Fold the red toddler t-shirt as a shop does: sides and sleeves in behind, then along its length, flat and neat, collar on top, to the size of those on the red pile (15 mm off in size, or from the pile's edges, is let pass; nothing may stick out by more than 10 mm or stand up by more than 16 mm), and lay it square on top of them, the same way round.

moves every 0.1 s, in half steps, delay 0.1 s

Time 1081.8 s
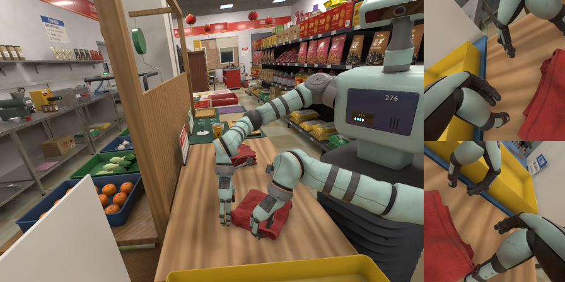C521 R502608375505600508473509404080t514494604i518586605m504588605e537561459 L524609354508599512585487550026t513480604i517441605m503441605e605571323

R506500501t499513500i500486501m500487500 L507500506498502500500m500489500
R507500504500498500500t500511500i500487500m500488500 L508500508t500507500
R507502504t500506500i500495500m500495500 L510502509
R507504504500498498500t500503500i500496500m500495500 L510502510500502502500
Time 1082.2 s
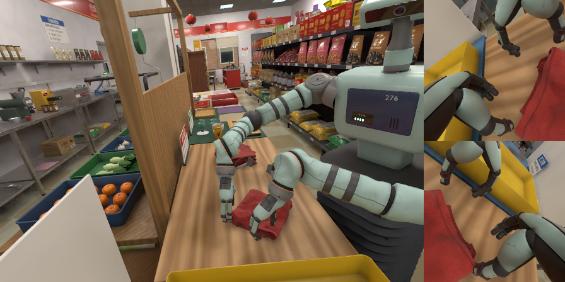C521 R502609375505600508474509404052t513508604i518571605m504573605e537562460 L525610356508599511586488550047t513490604i518431605m503431605e605572323

R509504504t500504500m500499500 L510502510
R510504502t500501500i500499500 L510502509498502502500
R510504502500498500500t500502500i500499500m500499500 L510502510
R509504504t500499500m500497500 L510502510500502502500
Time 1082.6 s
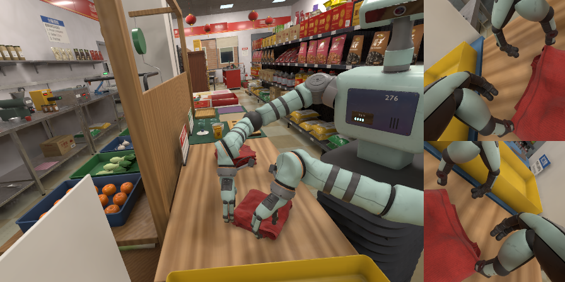C521 R504611376505600508475509404049t513510604i518570605m504572605e538563461 L527611358507599509587489549048t513491604i518430605m503430605e606573324

R507502504500498500500 L510502509
R508502502 L510502509498502500500
R508502502 L508502508
R505500503502498498500 L507500506
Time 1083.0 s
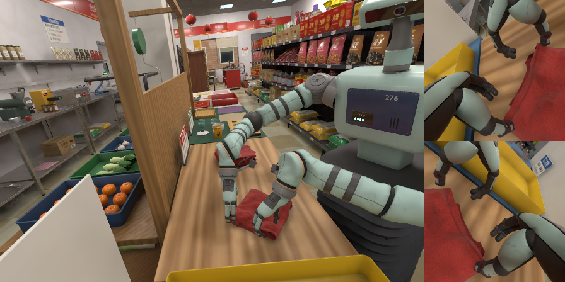C521 R505612377505600508476509403048t513509604i518569605m504569605e538564462 L528612360507599508587490547048t513491604i518430605m503430605e607574324

hold
R504496499500500500500
hold
hold
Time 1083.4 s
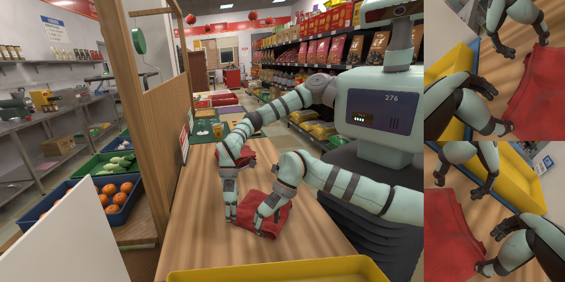C521 R505612377506599509477510403048t513509604i518569605m504569605e538564462 L528612360507599508587490547048t513491604i518430605m503430605e607575324

R504500501500498502500 L502500502498502502500
R504506499499498504500 L499504504
R506510499497496503500 L497510505496504501500
R509512498497496503500 L496512507494504501500
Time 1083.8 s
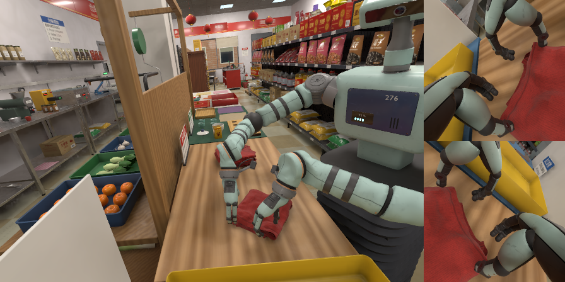C521 R506614377504600508479509403048t513509604i518569605m504569605e539565462 L528614361507600506588491546048t513491604i518430605m503430605e606575325

R507514497499496504500 L497516505496504501500
R504518499499498504500 L497518503498504502500
R504518501 L502518502
R504516501 L502516500
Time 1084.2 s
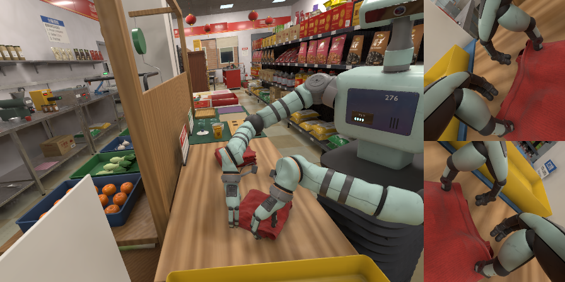C521 R506618377502600507480507402048t513509604i518569605m504569605e540567462 L527618362506600503589493544048t513491604i518430605m503430605e606576327

R502510500 L502510500
R502506500 L502506500
R502504500
Rt499500500 L502500498
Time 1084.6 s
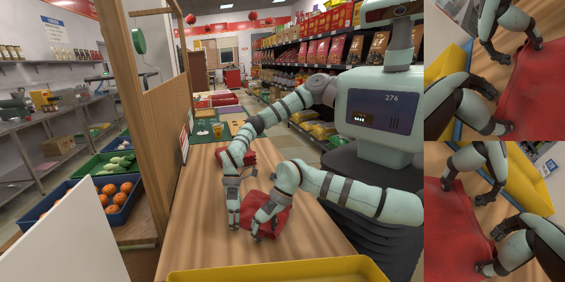C521 R506620377502600507480507402048t513509604i518569605m504569605e540568462 L527620362506600504590493544048t513491604i518430605m503430605e606576327

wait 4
Rt499501500
hold
hold
Rt499504500i500496500m500496500 Lt500495500i500504500m500504500
Rt500505500i500495500m500495500 L504500501498498500500t500494500i500505500m500505500
R502500502500498500500t500505500i500495500m500495500 L506500501i500505500m500505500
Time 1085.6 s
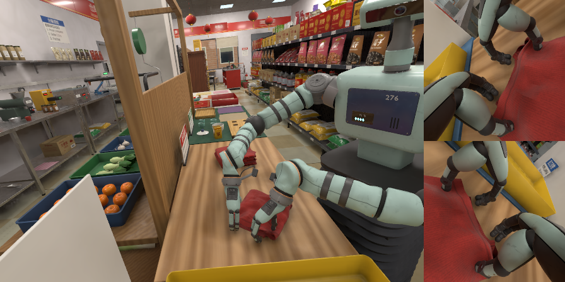C521 R506620377502600507480508402044t513510604i518566606m504566605e540568462 L527620362507600503589493545043t513489604i517433605m503433605e606576327

R503500505t500505500i500495500m500495500 L506500501t500495500i500505500m500505500
Rt500505500i500495500m500495500 L506500501500500498500i500505500m500505500
R501500504502500500500i500494500m500495500 L506500501t500496500m500505500
R503502505t500505500i500494500m500495500 L506500501500500498500t500496500i500504500m500505500
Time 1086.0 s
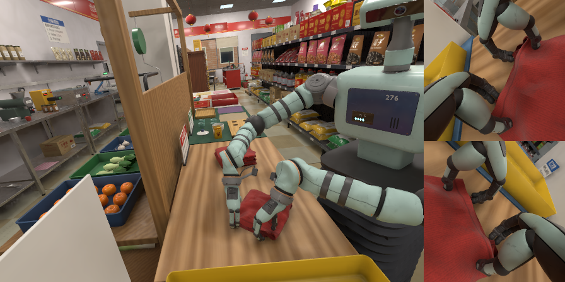C521 R507620377502600509481509402035t513513604i518560606m504560605e540568462 L528620363508600503589492545034t513486604i517439605m503439605e606577327

R503502505502500500500i500494500m500495500 L506502501502500498500t500496500i500504500m500505500
R503502505504500499500t499504500i500494500m500495500 L506502501503500497500t500496500m500505500
R503502505504500499500t500504500i500494500m500495500 L508502502t500496500i500504500m500505500
R501502504504500499500t500504500i500494500m500495500 L506500501501500496500t500496500i500504500m500505500
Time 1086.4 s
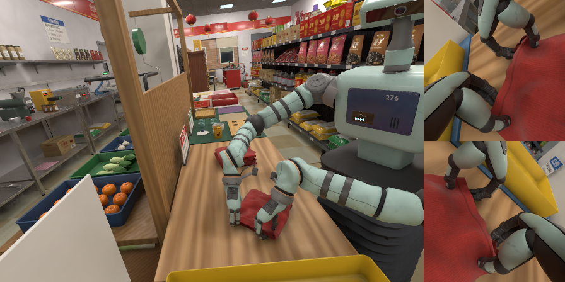C521 R507620379502599512481512403024t513517604i518553606m504553605e540567462 L529620363510599505589489545024t513481604i517444605m503446605e606577327

R501500506504500499500t500504500i500493499m500495500 L506502501503500495500t500496500i500504500m500505500
R503500507506500499500t500504500i500493499m500495500 L506502501503500495500t500496500i500504500m500505500
R503502507506500499500t499505500i500493499m500495500 L508502502501500494500t500496500i500504500m500505500
R503502505509500498500m500495500 L508502502504500493500t500496500i500504500m500505500
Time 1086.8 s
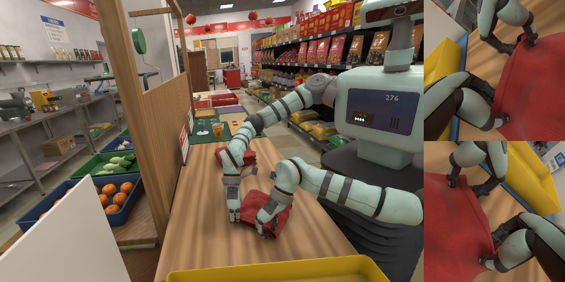C521 R507620380503599516481517403014t513521604i518546606m504548606e539566461 L530620364515599507588484544015t513477604i518448605m503452606e606577328

R503502505509500498500t499505500i500494500m500495500 L506502501504500491500t500496500i500505500m500506500
R501500504508500500500t500505500m500494499 L506502501504500493500t500496500i500505500m500506499
R501500504506500499500t500506500i500494499m500494499 L504500501503500495500t500496500i500505500m500506499
R503502503504500499500t500506500i500494498m500494499 L504500499501500494500t499496500i500505500m500506499
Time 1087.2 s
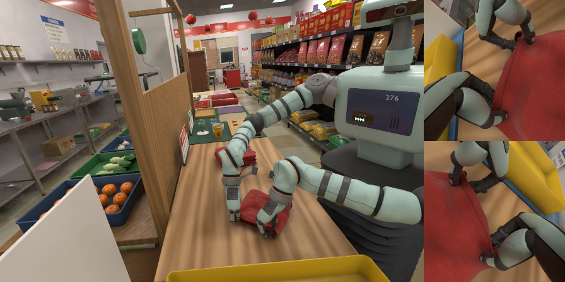C521 R507620380504598521481522404008t513524605i518543606m504544606e539565459 L530620364519598510587478544007t513474604i518452606m503457605e605576328

Rt499507499m500494499 L504502499t499495500i500506500m500505500
Rt500510497i499493497m500497498 Lt499494500i500507499
Rt501519494i498488495m500494496 L502502500t499499499i500507498
R500502500t503527490i497484492m501491495 Lt500491498i499507498m501505498
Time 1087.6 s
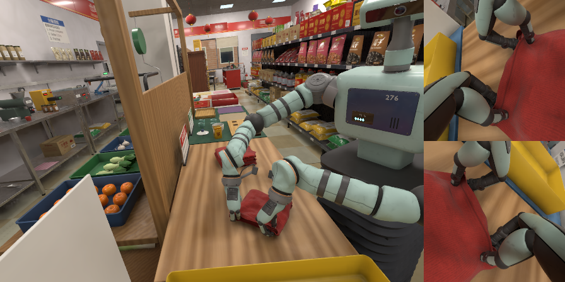C521 R507620380504597522481522404003t513525605i517540605m503542606e539565459 L530620364521597510587477544004t513474605i518456606m503460607e605576329

Rt503526489i498483491m501491495 Lt501481494i499512495m501508496
Lt502473489i498516492m501510494
Rt503527489 Lt502472488i498516492
Ri498484492
